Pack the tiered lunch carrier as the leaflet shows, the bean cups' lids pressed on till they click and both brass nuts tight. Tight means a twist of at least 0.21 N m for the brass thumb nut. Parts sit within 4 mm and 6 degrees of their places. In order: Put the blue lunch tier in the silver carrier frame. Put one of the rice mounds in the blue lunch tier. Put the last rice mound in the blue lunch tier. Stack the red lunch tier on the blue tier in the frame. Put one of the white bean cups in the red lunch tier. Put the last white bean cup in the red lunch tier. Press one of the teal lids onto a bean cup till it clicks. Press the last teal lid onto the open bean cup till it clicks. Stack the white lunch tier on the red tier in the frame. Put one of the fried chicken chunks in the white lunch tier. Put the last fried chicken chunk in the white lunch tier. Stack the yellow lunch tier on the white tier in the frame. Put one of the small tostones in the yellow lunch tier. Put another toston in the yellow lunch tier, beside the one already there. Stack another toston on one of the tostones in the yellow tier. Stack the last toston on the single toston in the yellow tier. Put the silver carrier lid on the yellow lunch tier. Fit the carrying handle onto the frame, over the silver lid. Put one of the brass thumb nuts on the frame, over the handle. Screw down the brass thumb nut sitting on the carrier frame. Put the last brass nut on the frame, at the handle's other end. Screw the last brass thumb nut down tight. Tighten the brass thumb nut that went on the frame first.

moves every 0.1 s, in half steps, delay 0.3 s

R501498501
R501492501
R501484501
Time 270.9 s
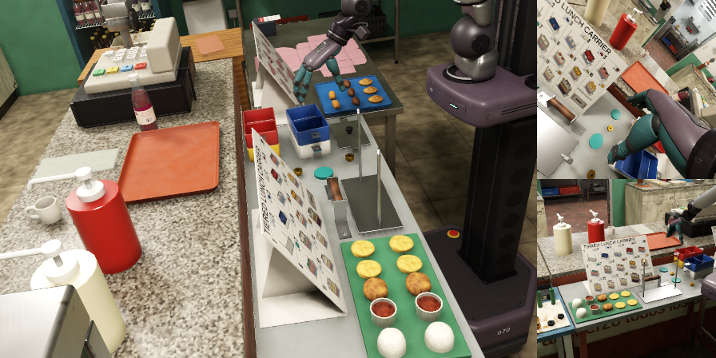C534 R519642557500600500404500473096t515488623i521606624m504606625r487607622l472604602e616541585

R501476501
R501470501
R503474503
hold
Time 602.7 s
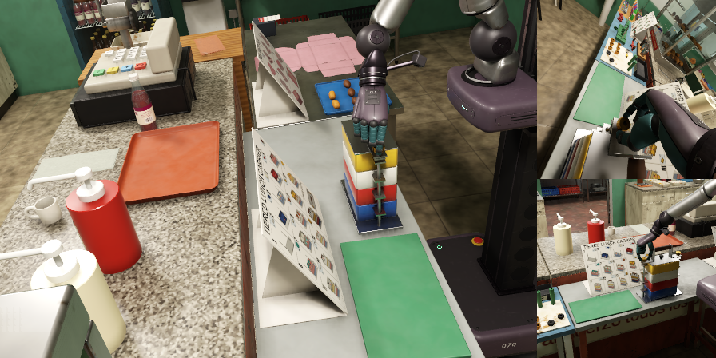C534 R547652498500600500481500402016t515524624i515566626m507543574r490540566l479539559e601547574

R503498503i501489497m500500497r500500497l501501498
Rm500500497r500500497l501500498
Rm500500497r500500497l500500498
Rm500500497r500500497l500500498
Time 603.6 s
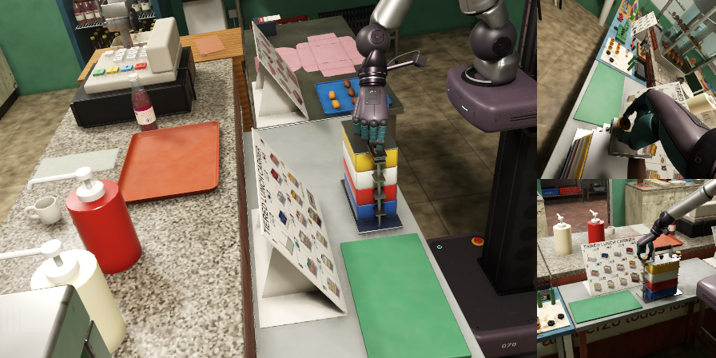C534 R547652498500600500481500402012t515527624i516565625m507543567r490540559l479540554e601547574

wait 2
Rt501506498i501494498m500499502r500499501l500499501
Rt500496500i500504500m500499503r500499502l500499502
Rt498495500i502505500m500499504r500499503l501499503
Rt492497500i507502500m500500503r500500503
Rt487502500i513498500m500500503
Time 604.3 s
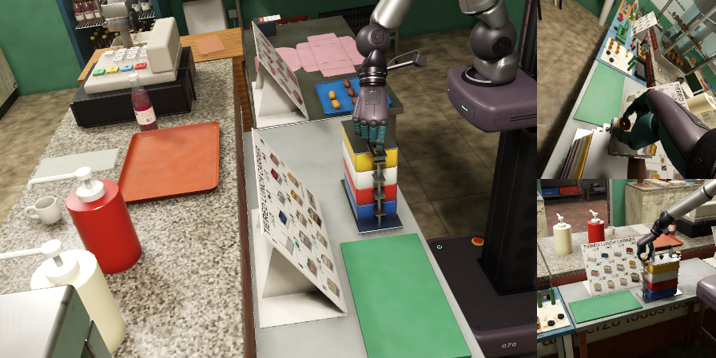C534 R547652498500600500481500402013t515527624i516565625m507544563r490541557l478541552e601547574

Rt485507500i514493500r500500502l500500501
Rt490509500i510492500l500500501
Rt498510500i501491499m500500501l500500501
Rt507512500i495489498r500500501l500500501
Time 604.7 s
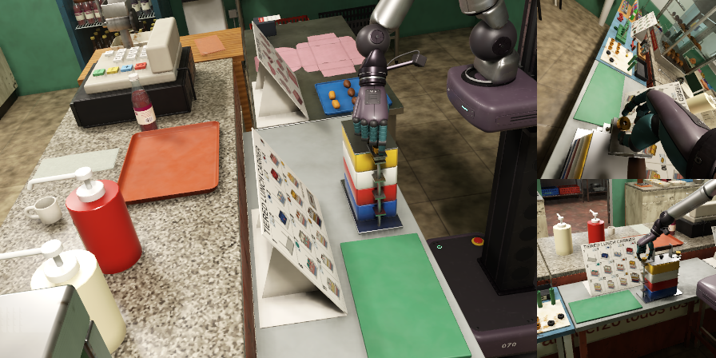C534 R547652498500600500481500402017t508523624i523568625m507543568r490540560l479540554e601547574

Rt510512499i492488497m500500501
Rt511507500i494492498r500500501
Rt511507499i495492497m500500501
Rt512507498i495492496l501500501
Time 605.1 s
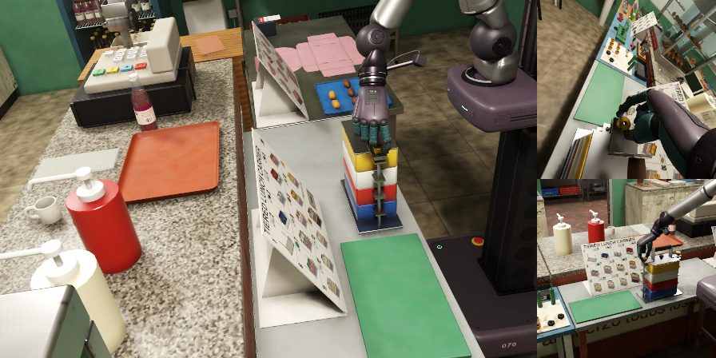C534 R547652498500600500481500402002t500533624i530558625m507543569r490540562l478540556e601547574

Rt512508498i494492496
Rt513509497i493492496r500500501
Rt512510497i492492496
Rt512511496i493491496
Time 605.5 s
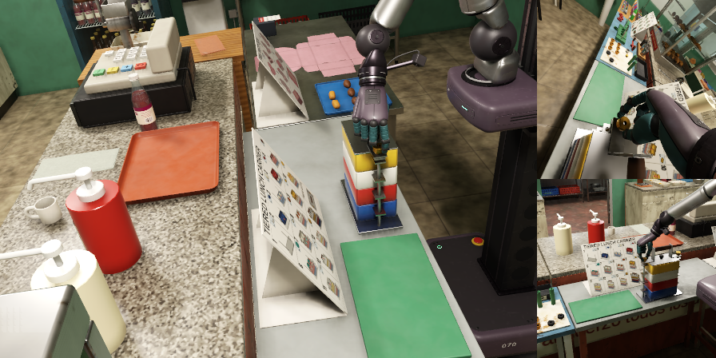C534 R547652498500600500481500402005t503531625i528559625m507543570r490540563l479540556e601547574

Rt510512496
Rt508513496i498489497
Rt503498500i498502500m500500501
Rt502495500i498505500
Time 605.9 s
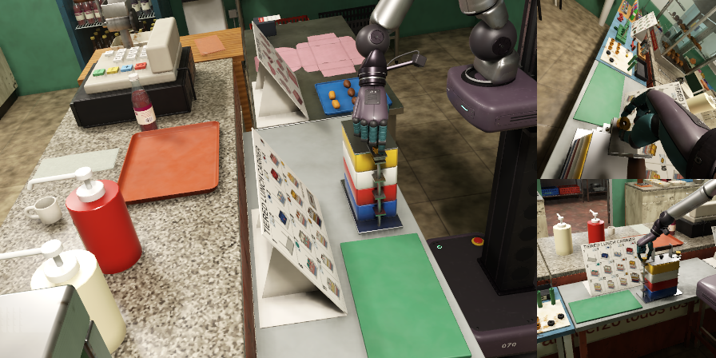C534 R547652498500600500481500402010t511528624i519563625m507543571r490540564l479540557e601547574

Rt501495500i499505500
Rt496496500i504503500
Rt488501500i511499500
Rt483506500i516495500
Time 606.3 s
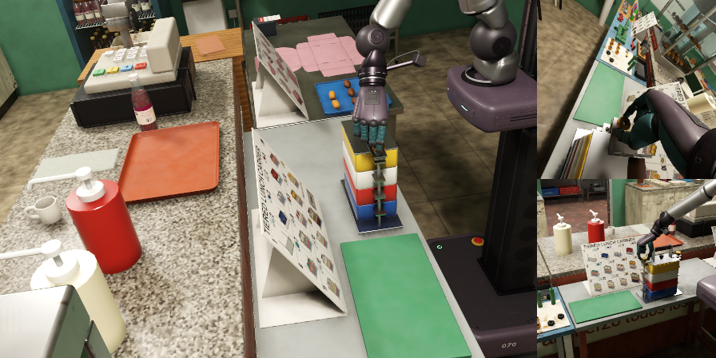C534 R547652498500600500481500402014t516526624i515566625m507543571r490540564l479540557e601547574

Rt485508500i514492500
Rt494509500i506491500
Rt503511499i497489498
Rt509513499i492488497
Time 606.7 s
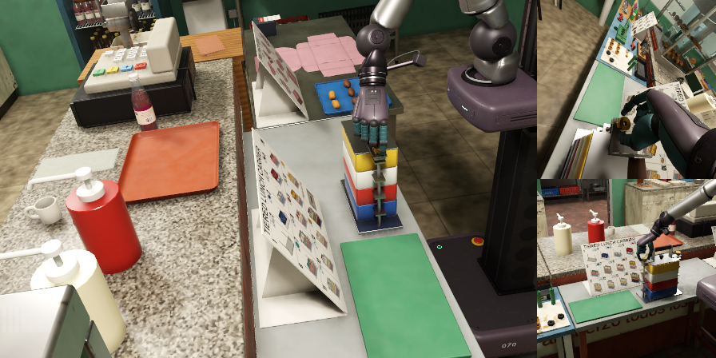C534 R547652498500600500481500402016t505525624i526567625m507543571r490540564l479540557e601547574

Rt511508500
hold
Rt511506499i495493497
Rt511507498i494493496
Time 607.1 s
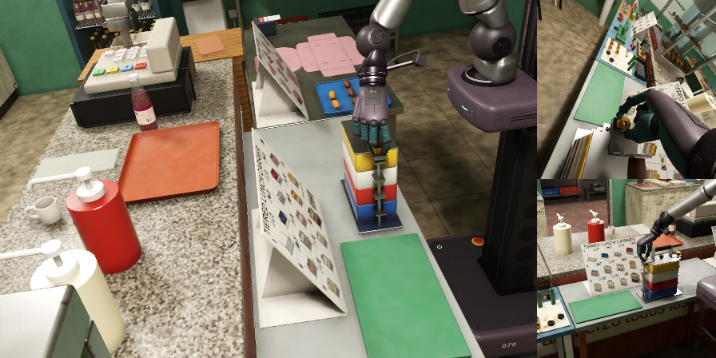C534 R547652498500600500481500402001t500534624i529557625m507543571r490540564l479540557e601547574

Rt512507497i493493496
Rt513508497i493492496
Rt513510497i494491497
Rt512511497i495490497
